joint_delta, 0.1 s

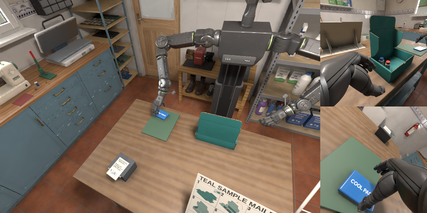R joints -5 84 -37 106 23 -32 77, 404 -461 925, 0 0 -100, 96 -28 0, 81, tips 12 -10 103, 18 89 104, 3 90 106, -10 90 103, -24 88 86. L joints 88 75 -134 115 14 15 95, 381 195 1004, -19 -65 -74, -91 40 -12, 48, tips 13 -9 104, 18 -70 106, 3 -70 105, -10 -70 102, -23 -72 92. Torso joints 878. Base. Camera 1181 -107 1832, -64 -29 -71, -33 94 -9

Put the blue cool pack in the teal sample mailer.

R501478497482490503491500t500500500i500500500m500500500r500500500l500500500 Lt500501500m500500500r500500500l500501500 B500500500
